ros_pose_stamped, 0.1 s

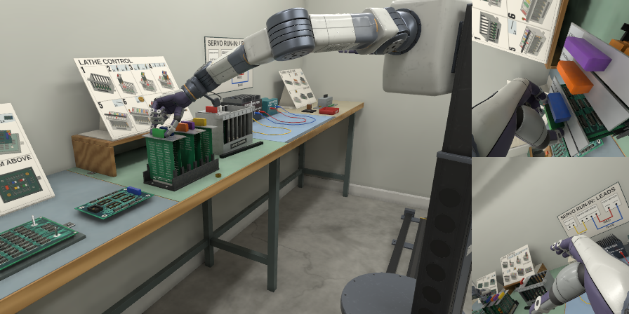R 470 -205 1233, 2 97 -23, 95 5 31, 96, tips 15 -12 123, 21 106 124, 4 106 125, -13 107 122, -28 104 102. L 461 733 991, -22 62 -76, -94 -34 0, 28, tips 15 -16 124, 15 -75 125, 7 -44 73, -10 -41 66, -22 -39 59. Base. Camera -468 1159 1216, 76 -58 -29, -61 -79 -1
right_pose: {position: {x: 0.4697, y: -0.2046, z: 1.2326}, orientation: {x: -0.462, y: -0.632, z: -0.510, w: 0.356}}
right_gripper: {position: 0.0960}
right_thumb: {thumb_x: 0.0149, thumb_y: -0.0121, thumb_z: 0.1231}
right_index: {index_x: 0.0211, index_y: 0.1057, index_z: 0.1242}
right_middle: {middle_x: 0.0039, middle_y: 0.1063, middle_z: 0.1253}
right_ring: {ring_x: -0.0125, ring_y: 0.1067, ring_z: 0.1216}
right_little: {little_x: -0.0281, little_y: 0.1044, little_z: 0.1022}
left_pose: {position: {x: 0.4615, y: 0.7332, z: 0.9914}, orientation: {x: -0.768, y: 0.537, z: 0.285, w: 0.202}}
left_gripper: {position: 0.0281}
left_thumb: {thumb_x: 0.0154, thumb_y: -0.0163, thumb_z: 0.1242}
left_index: {index_x: 0.0151, index_y: -0.0749, index_z: 0.1253}
left_middle: {middle_x: 0.0065, middle_y: -0.0439, middle_z: 0.0733}
left_ring: {ring_x: -0.0098, ring_y: -0.0406, ring_z: 0.0655}
left_little: {little_x: -0.0215, little_y: -0.0394, little_z: 0.0587}
base: {forward: 0.0000, left: 0.0000, turn_left: 0.000}

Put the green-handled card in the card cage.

right_pose: {position: {x: 0.4695, y: -0.2045, z: 1.2327}, orientation: {x: -0.462, y: -0.632, z: -0.510, w: 0.356}}
right_thumb: {thumb_x: 0.0149, thumb_y: -0.0120, thumb_z: 0.1231}
left_pose: {position: {x: 0.4612, y: 0.7332, z: 0.9914}, orientation: {x: -0.768, y: 0.537, z: 0.285, w: 0.202}}
left_gripper: {position: 0.0121}
left_thumb: {thumb_x: 0.0173, thumb_y: -0.0449, thumb_z: 0.1173}
left_index: {index_x: 0.0180, index_y: -0.0485, index_z: 0.1175}
left_middle: {middle_x: 0.0065, middle_y: -0.0438, middle_z: 0.0708}
left_ring: {ring_x: -0.0098, ring_y: -0.0406, ring_z: 0.0631}
left_little: {little_x: -0.0209, little_y: -0.0394, little_z: 0.0561}
base: {forward: 0.0000, left: -0.0001, turn_left: 0.000}
